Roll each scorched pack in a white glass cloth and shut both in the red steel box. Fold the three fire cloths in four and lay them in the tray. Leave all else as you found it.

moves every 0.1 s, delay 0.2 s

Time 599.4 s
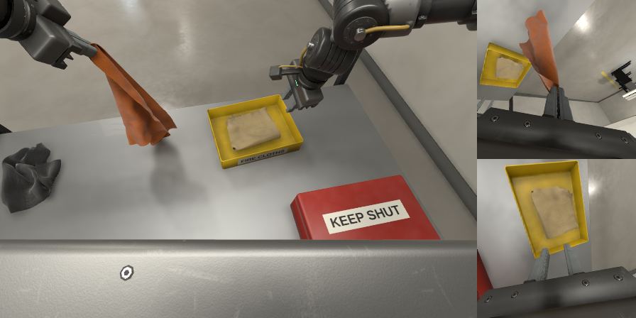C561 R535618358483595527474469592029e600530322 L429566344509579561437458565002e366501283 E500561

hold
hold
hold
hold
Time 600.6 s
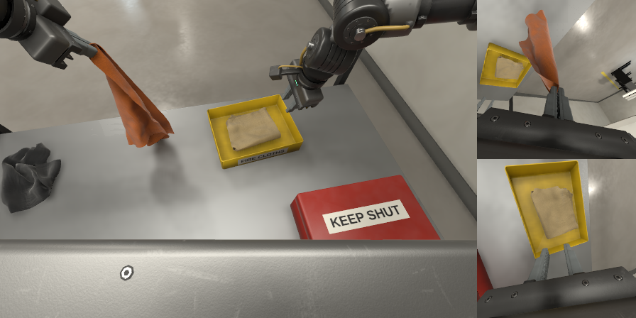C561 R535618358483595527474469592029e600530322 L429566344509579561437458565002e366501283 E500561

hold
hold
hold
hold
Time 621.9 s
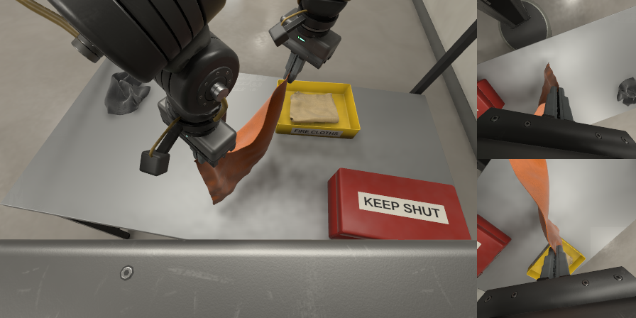C561 R530589351490599509427486567002e588501314 L482589298489599509427486566002e440486308 E500561

hold
hold
hold
hold
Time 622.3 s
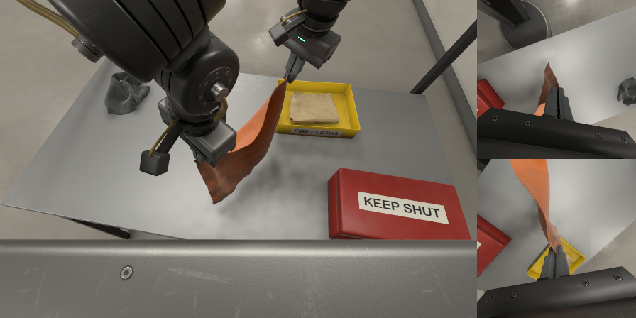C561 R530589351490599509427486567002e588501314 L482589298489599509427486566002e440486308 E500561

hold
hold
hold
hold
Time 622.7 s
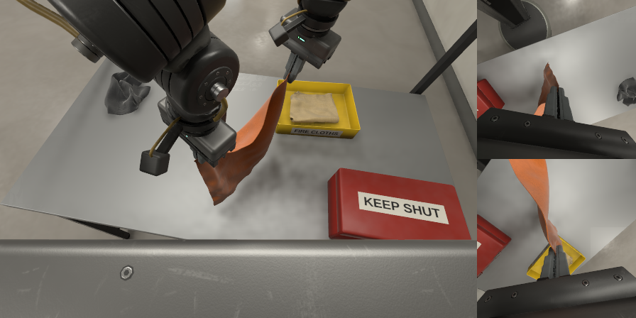C561 R530589351490599509427486567002e588501314 L482589298489599509427486566002e440486308 E500561

hold
hold
R501502500 L500502498
R501505500 L500505497
R502511500e500503502 L499510497
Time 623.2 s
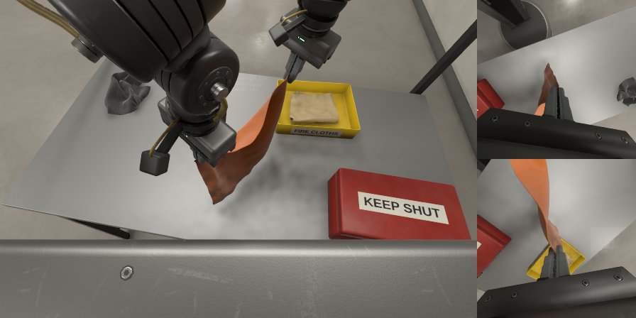C561 R530589351490599509427486567002e588501314 L482589298489599509427486566002e440486308 E500561

R503515500 L499514497
R503516501 L499516498
R501516502 L499517499
R499515504 L497516501
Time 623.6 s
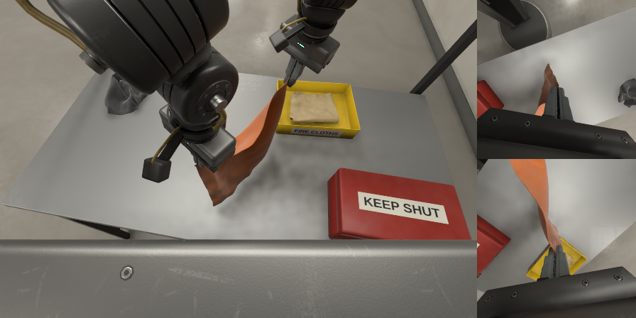C561 R531594351490599509427486567002e588503316 L482594297489599509427486566002e443490311 E500561

R496515506 L494515503500500499500e499510507
R491513509499500499500 L490513508
R486512510 L487512511499500499500
R484511512 L485511513
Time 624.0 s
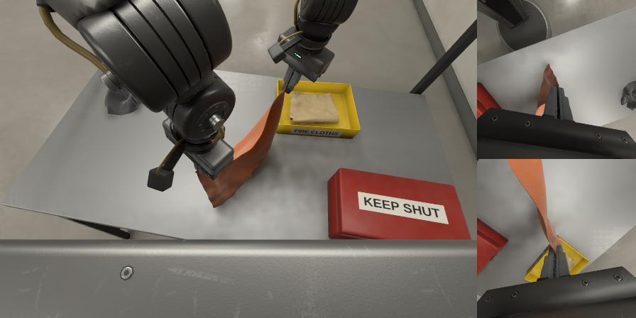C561 R530600353490599509427486567002e586507318 L480600297490599509427486567002e442494314 E500561

R483510514 L484510514
R484509515 L483509515501500500500
R483508515501500500500 L483508516
R482508516 L482508516
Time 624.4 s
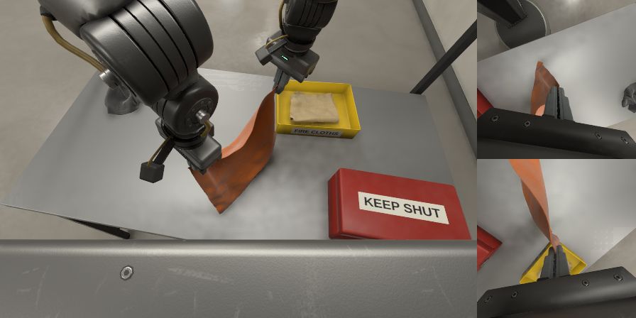C561 R525604357491599508427488567002e580510321 L475604302491599508427488567002e437498317 E500561

R481508516501500501500 L481508516501499501500
R481508517502500502500 L480508516502499502500
R481509516502500502500 L482508516502500502500
R482508516502500502500 L483508517502500502500
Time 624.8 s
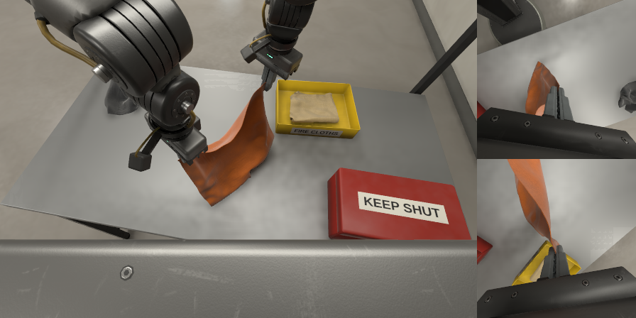C561 R518607363490599509427487567002e572514324 L468607308490599509426487566002e429502319 E500561

R482508516502500502500 L482508517502500502500
R482509516503500503500 L481509516502500502500e490506501
R482509516503500503500 L481509516502500503500e491506502
R482510516503499503500 L482510516503500503500e491508503
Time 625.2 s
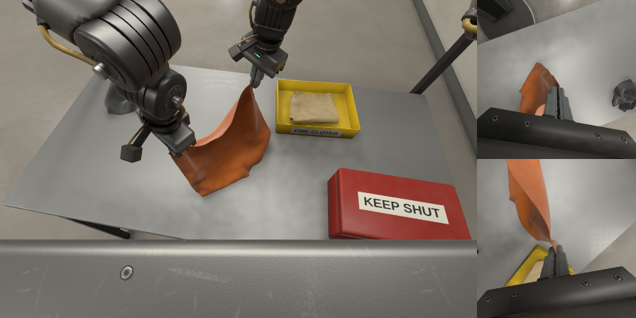C561 R510611371487599511427483566002e563520326 L460611316487598512427483566002e422506320 E500561

R482510517503500503500 L482510516503500503500e491510503
R481512516503500503500 L482511516504500503500
R481512517504500504500 L482512517504500504500
R482513516504500504500 L482513516504500504500
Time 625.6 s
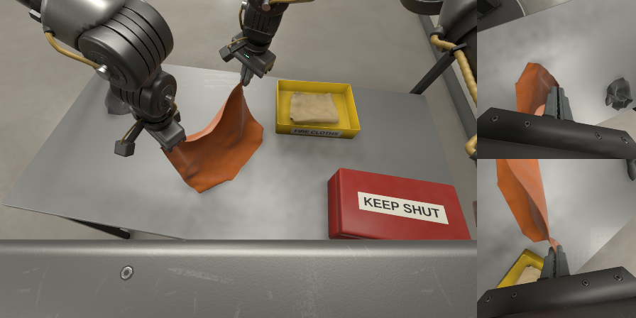C561 R503615377483597515428477566002e557526328 L453615322483597515428477565002e418509322 E500561

R484513514504500504500 L484513514503500504500
R488514511503500503500 L488514511503500503500
R491514509503500503500 L491515508503500503500
R493515507 L492515507
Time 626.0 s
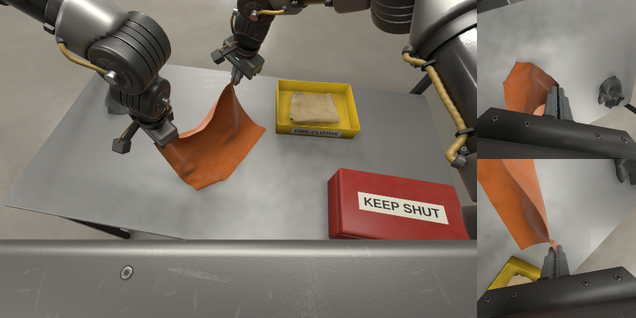C561 R496620383478596520429471564002e553532328 L446620328478596519429471564002e417515323 E500561

R493516505502500502500 L494515506502500502500
R495516504 L495515504
R496515503501500501500 L496515503501500501500
R498511502501500501500 L498512502
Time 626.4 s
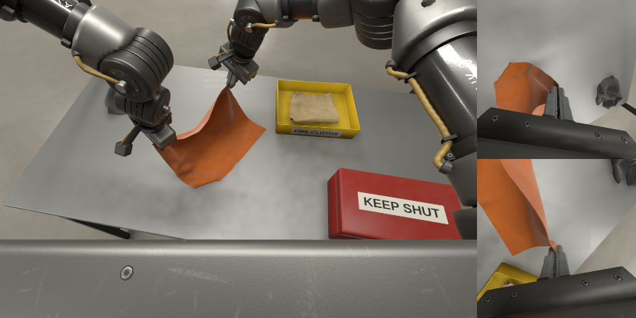C561 R493627386476595522430467564002e550538329 L443626331476594522430467563002e417520326 E500561

R499507501 L499508501501500501500
R500503500
hold
hold
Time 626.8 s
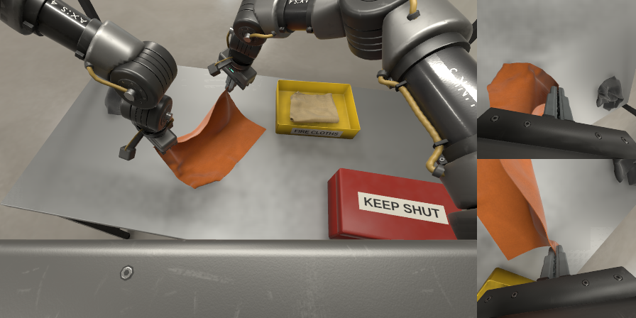C561 R492631387475594523430466563002e550541329 L442631332475594523430466563002e418524327 E500561

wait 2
R500500500
hold
R500499500 L500499500
R500497500 L500495500
R500493500501500501500 L500490500
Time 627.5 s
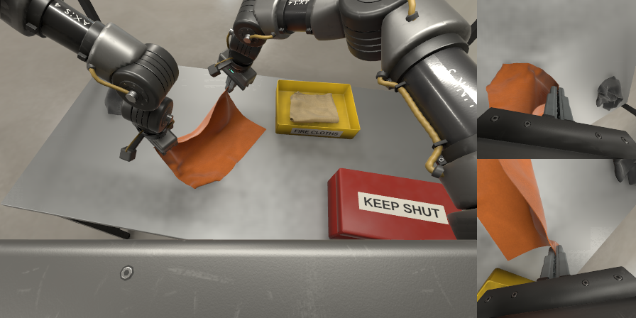C561 R492631387475594523430466563002e550541329 L442631332474594523431466563002e418524327 E500561

R500488500501501501500e505490500 L499483500501501501500
R500485500501501501500e504486499 L498478501
R499485500501501501500 L497476503501501501500
R498487500501501501500 L496479504501501501500e495479491
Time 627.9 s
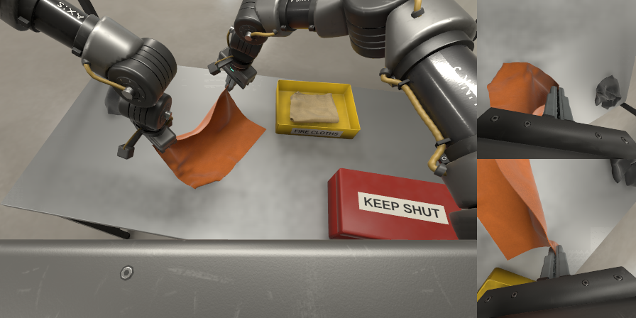C561 R492628387474594524431465563002e551538329 L442626332474594524431465563002e417519325 E500561

R498488502501502501500 L494482505501502501500
R498490503501502502500 L493485506501502502500
R496492503502502503500 L492488507502502503500
R494493505504502504500 L489491510504502504500
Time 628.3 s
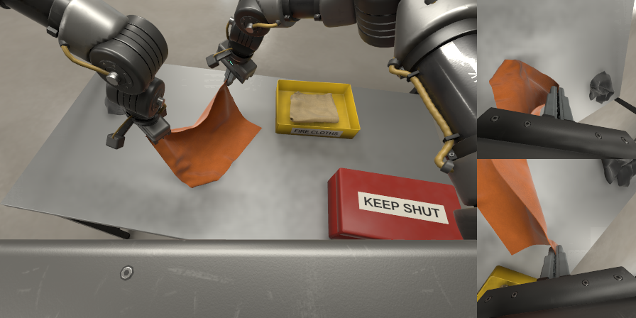C561 R492623387474593525433464564002e552535329 L441619333474593525433463564002e416513323 E500561

R491494507505503504500 L485493514505503504500
R489495509505503505500 L483495516505503505500
R488498510505503505500 L482497516505504505500
R489499510505503505500 L482499516505503505500
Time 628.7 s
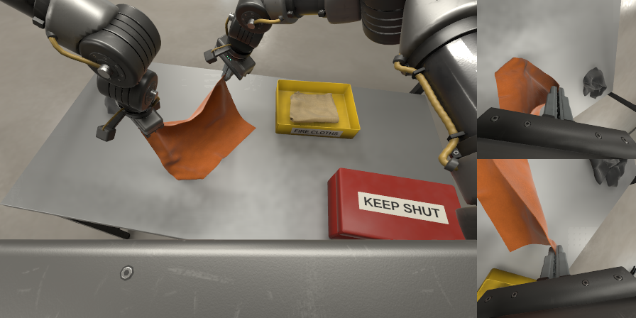C561 R489620389470590531437457565002e553535329 L435614338470590531437457565002e413510321 E500561

R489499510505503504500 L483500516505503504500
R489500509505503504500 L485502515505503504500
R489501509505503504500 L485504513505503504500
R490502508504503504500 L486505512505502504500
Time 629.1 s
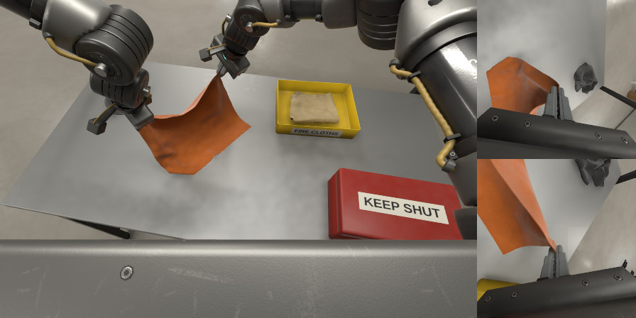C561 R485619393467587537442450564002e552537329 L430614343466587537442450564002e411511321 E500561

R492501507503502503500 L490504509503502503500
R496501504502501502500 L494503506502501502500
hold
R500500500
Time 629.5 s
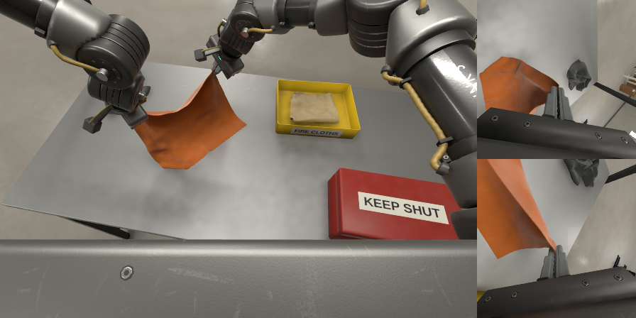C561 R481620396464583543447444563002e551540329 L424616349464583543447444563002e409514321 E500561

hold
hold
hold
hold
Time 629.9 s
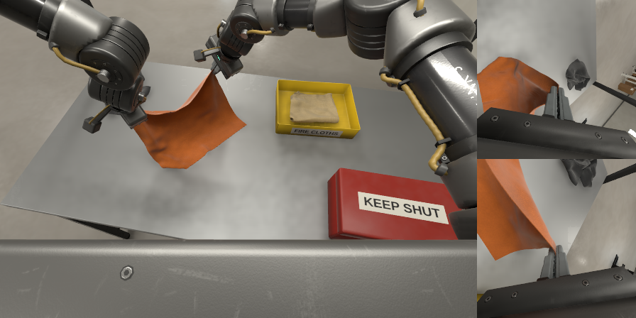C561 R480620397464582544447443563002e551540329 L424616349463582544447443563002e409515322 E500561

hold
R501495499 L501496499
R502489498499500499500 L502492498499500499500
R504480497498499498500 L504485496498499498500e498484493
R505474495497499497500 L506480493497499497500
R506470494496498497500 L509477492496499497500
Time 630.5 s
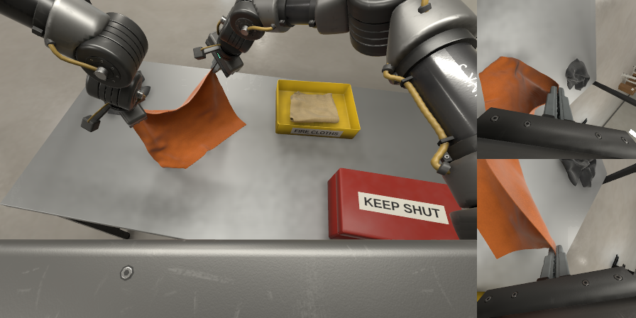C561 R481617396464583543446444563002e551537329 L424613348464583543446444563002e408512320 E500561

R507470493496498497500 L510477490496499497500
R508472494496498497500 L511477490496498497500
R508474493496499496500 L512478489496498496500
R509475492496498496500e498476494 L513478488495498496500
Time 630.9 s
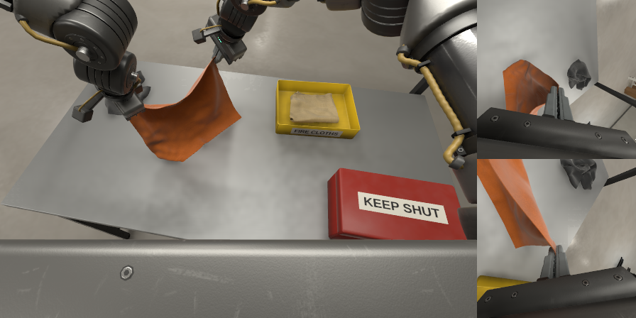C561 R484605394467587538443450565002e552529328 L428605345467587538443450565002e407504316 E500561

R509476491495498496500 L514478486495497496500
R511477490495497496500 L516478485495497496500
R512478489495497496500 L519478484495497496500
R513481490496497495500 L519481483495497496500
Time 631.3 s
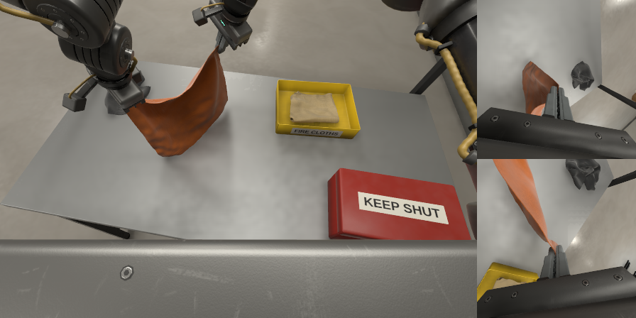C561 R487597391470590532439456566002e552521326 L433597340470590532439456566002e407498312 E500561

R513486489496497495500 L519485483496497496500e505485491
R512492489496497496500 L517491484496497496500e506489493
R511496490496497497500 L515496486497497497500e506493497
R511499491497498497500 L514499488497498497500e506497500
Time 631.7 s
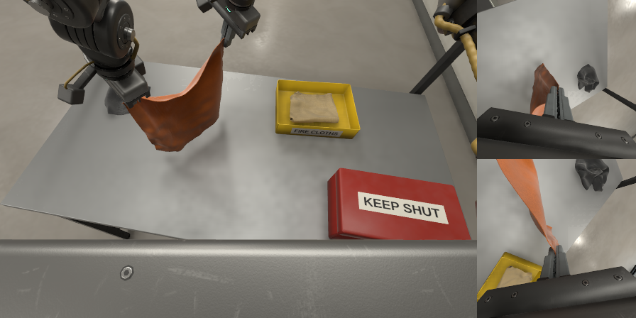C561 R492590387475593526434464566002e552515324 L440590334474593526434464566002e408492308 E500561

R510500492498499498500 L514501489498499498500e506498502
R510501492498499498500 L513502488498499498500e507498501
R510501491498498498500 L512502488498499498500
R510502491498498498500 L511501490498498498500
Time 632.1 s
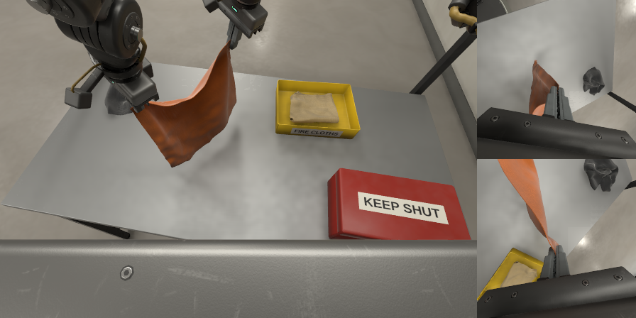C561 R496590383477595522431469565002e556512323 L446590328477595521431469565002e412490308 E500561

R509502492498499498500 L510502491498498498500
R506502494 L507502493498499498500
R503502497 L505502496
R501501498
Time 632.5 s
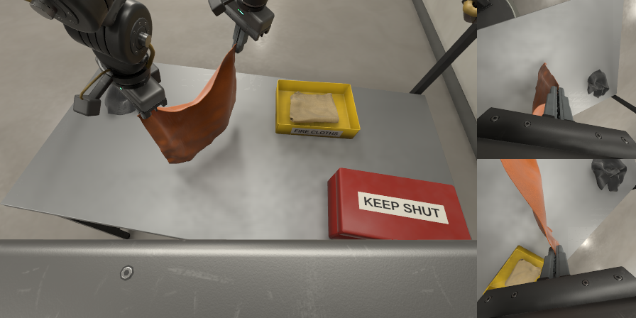C561 R500590380479596519429472565002e558511323 L450590325479596519429472564002e414489308 E500561

hold
hold
hold
hold
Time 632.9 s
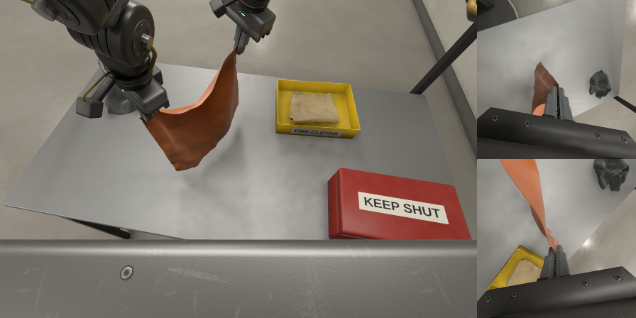C561 R500591379479596519429472565002e559511323 L450591324479596518429473565002e414490308 E500561

hold
hold
hold
hold
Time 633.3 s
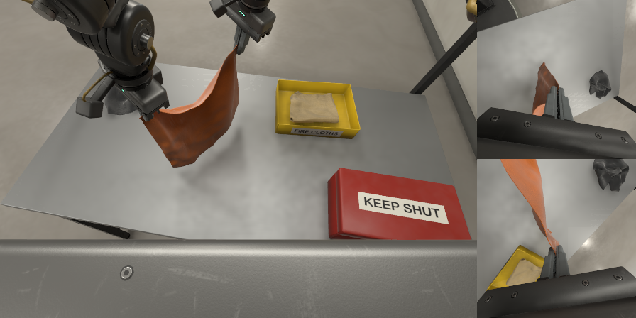C561 R500591379479596519429472565002e559511323 L450591324479596518429473565002e414490308 E500561

hold
hold
hold
hold
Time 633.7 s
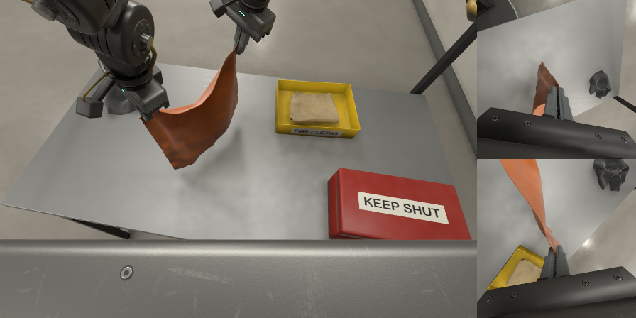C561 R500591379479596519429472565002e559511323 L450591324479596518429473565002e414490308 E500561

hold
hold
hold
hold
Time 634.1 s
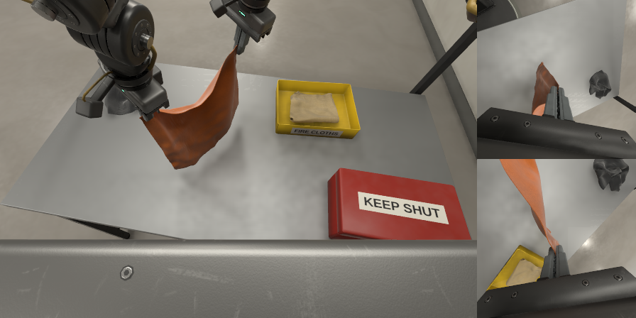C561 R500591379479596519429472565002e559511323 L450591324479596518429473565002e414490308 E500561

hold
hold
hold
R501502500 L500501499
R502504500 L500504498
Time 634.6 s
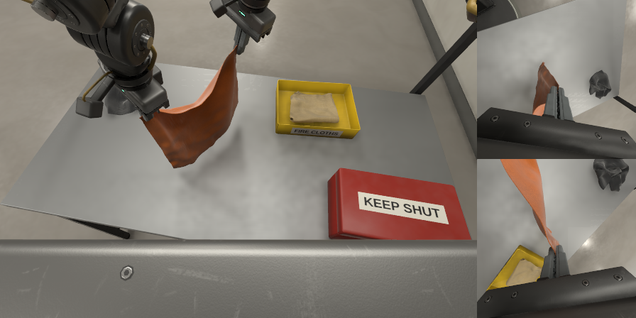C561 R500591379479596519429472565002e559511323 L450591324479596518429473565002e414490308 E500561

R503508499 L501508497
R504511499 L502511496
R506513498 L503513494
R508513497 L505513493
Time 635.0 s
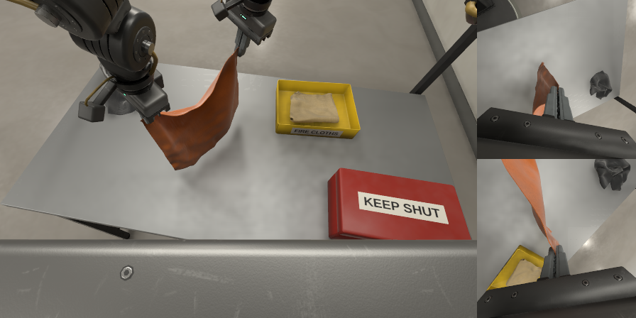C561 R501593379479596519429472565002e560512324 L451593324479596518429473565002e415491310 E500561

R510513493 L508513491
R512513490 L511512489
R514512487 L514512488
R515511486 L515511487
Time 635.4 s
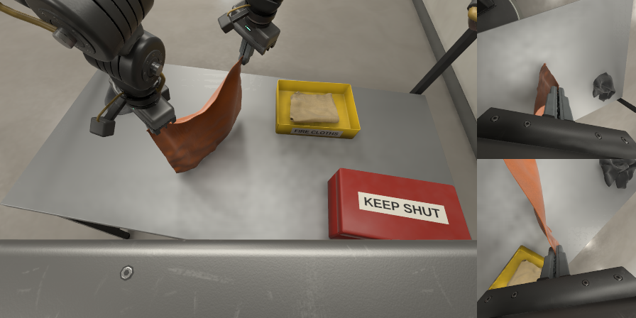C561 R505599377479596519429472565002e565515324 L453599320479596518429473565002e420494313 E500561

R515510485499500499500 L516511486
R516510485 L516511485500500499500
R517510484e517498498 L517510484499500499500e527504504
R519511483499500499500 L518510483e528504503
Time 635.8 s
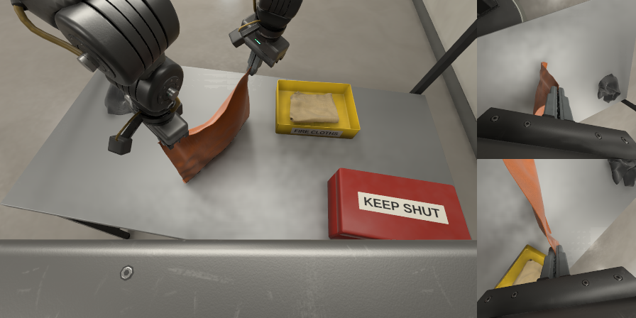C561 R509602372480596519429472565002e570515325 L459602316479596518429472565002e427496315 E500561

R519510483 L519510483499500499500e528505503
R519511484499499499500 L519511483499500498500
R518512484499500499500 L518512484
R517514484499500498500 L517514484498500498500
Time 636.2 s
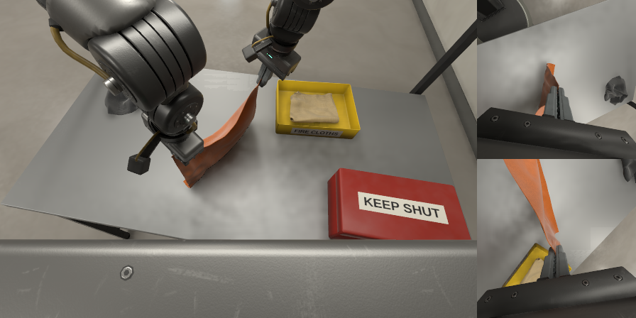C561 R518607365481597518428474565002e580516324 L467607308481597517428474565002e440499317 E500561

R516514485498500498500 L516514485
R516514486 L516514485498500498500
R516515486498500498500 L515515486
R515516486498500498500 L515516487499500498500
